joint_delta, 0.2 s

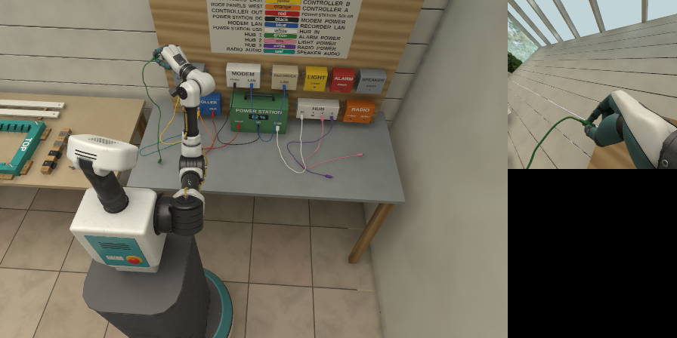R joints 59 -9 107 48 -70 -10, 592 9 1396, 52 75 -41, 31 29 91, 0, tips 15 37 123, 16 56 125, 7 45 63, -10 43 56, -22 42 51. Torso joints 373. Base. Camera -478 -400 2168, 60 2 -80, 6 -100 1

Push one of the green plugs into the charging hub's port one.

R473508522491494502500t502513495i502487495m500500500r500500500l501499501 B500500500
